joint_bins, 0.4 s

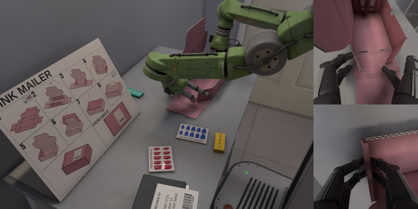R joints -8 -27 45 78 42 -112 -43, 409 -128 33, 5 11 -99, 4 99 11, 3, tips 18 -8 146, 18 11 146, -18 15 146, -18 -4 145. L joints 17 -19 55 44 79 -117 18, 423 132 38, -4 -68 -73, -100 5 0, 118, tips 19 97 134, 18 -37 147, -18 -45 149, -18 50 146. Torso joints 781. Base. Camera 33 893 612, 45 -66 -60, -83 -56 0

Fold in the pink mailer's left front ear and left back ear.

128 128 128 128 128 128 128 0 128 128 128 128 128 128 128 128 128 128 128 128 128 128 128 128 128 128 128 198 128 128 128 128 133 127 128 128 128 128 128 128 128 128 128 128
